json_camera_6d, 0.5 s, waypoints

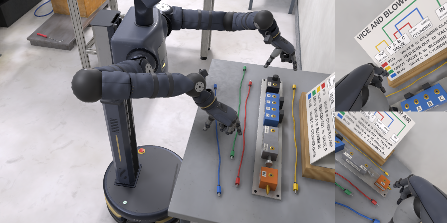R 188 65 1129, 1 74 68, 98 12 -15, 72, tips 15 -12 123, 15 105 124, 6 43 74, -10 40 67, -21 39 60. L 468 -185 1370, 1 73 68, -98 -12 14, 72, tips 15 12 123, 15 -105 124, 6 -43 75, -10 -40 66, -21 -39 60. Base. Camera 1057, -1 -74 -68
{"right": {"position": [0.188, 0.065, 1.129], "rotation": [0.187, -0.668, 0.721, 0.982, 0.117, -0.146], "gripper": 0.072, "thumb": [0.015, -0.012, 0.123], "index": [0.015, 0.105, 0.124], "middle": [0.006, 0.043, 0.074], "ring": [-0.010, 0.040, 0.067], "little": [-0.021, 0.039, 0.060]}, "left": {"position": [0.468, -0.185, 1.370], "rotation": [-0.186, 0.668, -0.720, -0.982, -0.118, 0.144], "gripper": 0.072, "thumb": [0.015, 0.012, 0.123], "index": [0.015, -0.105, 0.124], "middle": [0.006, -0.043, 0.075], "ring": [-0.010, -0.040, 0.066], "little": [-0.021, -0.039, 0.060]}, "base": [0.000, 0.000, 0.000]}

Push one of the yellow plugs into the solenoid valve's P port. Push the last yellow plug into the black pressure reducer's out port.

{"right": {"position": [0.182, 0.096, 1.111], "rotation": [0.187, -0.668, 0.721, 0.982, 0.117, -0.146], "gripper": 0.052, "thumb": [0.015, -0.001, 0.125], "index": [0.015, 0.088, 0.121], "middle": [0.006, 0.044, 0.074], "ring": [-0.010, 0.040, 0.066], "little": [-0.022, 0.039, 0.059]}, "left": {"position": [0.464, -0.195, 1.375], "rotation": [-0.186, 0.668, -0.721, -0.982, -0.118, 0.145], "gripper": 0.052, "thumb": [0.015, 0.001, 0.125], "index": [0.015, -0.088, 0.121], "middle": [0.006, -0.043, 0.075], "ring": [-0.010, -0.040, 0.066], "little": [-0.021, -0.039, 0.060]}, "base": [0.000, 0.000, 0.000]}
